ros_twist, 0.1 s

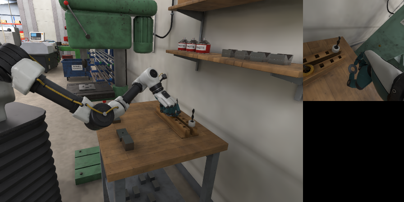R 452 -599 118, 13 -3 -99, -26 -97 -1, 18, tips 17 24 107, 17 69 108, 6 45 64, -10 41 58, -21 41 52. Camera -329 -813 489, 87 35 -34, 38 -92 3

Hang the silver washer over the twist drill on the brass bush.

twist: {linear: {x: 0.225, y: 0.032, z: 0.075}, angular: {x: -0.01, y: 0.01, z: 0.62}}
gripper: {position: 0.003}
thumb: {thumb_x: 0.000, thumb_y: 0.000, thumb_z: 0.000}
index: {index_x: 0.000, index_y: 0.000, index_z: 0.000}
middle: {middle_x: 0.000, middle_y: 0.000, middle_z: 0.000}
ring: {ring_x: 0.000, ring_y: 0.000, ring_z: 0.000}
little: {little_x: 0.000, little_y: 0.000, little_z: 0.000}
